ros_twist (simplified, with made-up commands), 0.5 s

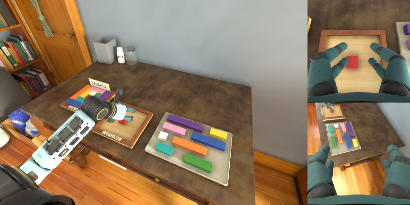R 535 -283 344, 32 73 -61, 94 -30 14, 112, tips 19 -66 131, 19 66 131, -19 66 131, -19 -66 131. L 507 363 82, 69 1 -72, 2 -100 -1, 44, tips 19 30 131, 19 -30 131, -19 -31 131, -19 30 131. Base. Camera 127 37 582, 66 32 -67, 44 -90 0

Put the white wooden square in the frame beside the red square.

right_twist: {linear: {x: 0.000, y: 0.000, z: 0.000}, angular: {x: 0.00, y: 0.00, z: 0.00}}
right_gripper: {position: 0.112}
right_thumb: {thumb_x: 0.000, thumb_y: 0.000, thumb_z: 0.000}
right_index: {index_x: 0.000, index_y: 0.000, index_z: 0.000}
right_middle: {middle_x: 0.000, middle_y: 0.000, middle_z: 0.000}
right_ring: {ring_x: 0.000, ring_y: 0.000, ring_z: 0.000}
left_twist: {linear: {x: 0.004, y: -0.243, z: 0.005}, angular: {x: 0.00, y: -0.05, z: 0.05}}
left_gripper: {position: 0.044}
left_thumb: {thumb_x: 0.000, thumb_y: 0.000, thumb_z: 0.000}
left_index: {index_x: 0.000, index_y: 0.000, index_z: 0.000}
left_middle: {middle_x: 0.000, middle_y: 0.000, middle_z: 0.000}
left_ring: {ring_x: 0.000, ring_y: 0.000, ring_z: 0.000}
cmd_vel: {linear: {x: 0.000, y: 0.000}, angular: {z: 0.000}}
